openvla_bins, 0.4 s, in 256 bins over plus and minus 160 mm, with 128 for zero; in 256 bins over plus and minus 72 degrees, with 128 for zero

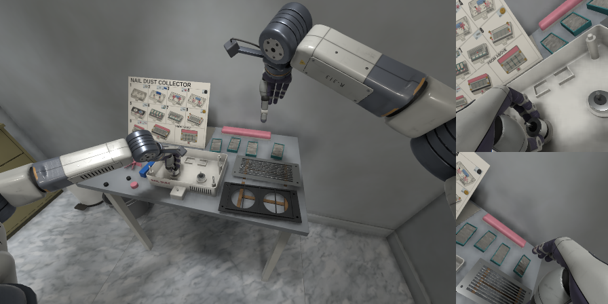R 111 -129 520, 0 76 65, 23 -63 74, 96, tips 15 -12 123, 21 106 124, 4 106 125, -13 107 122, -28 104 102. L -212 66 694, 0 76 65, -10 64 -76, 24, tips 14 -27 124, 24 -65 125, 6 -66 125, -10 -43 56, -22 -42 51. Base. Head 13 40. Camera 540, 0 -76 -65

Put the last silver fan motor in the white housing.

128 128 128 128 128 128 255 128 128 128 128 128 128 128 128 128 128 128 128 128 128 128 127 131 131 128 128 128 25 128 128 128 128 128 128 128 128 128 128 128 128 128 128 128 128 128 128 128 128
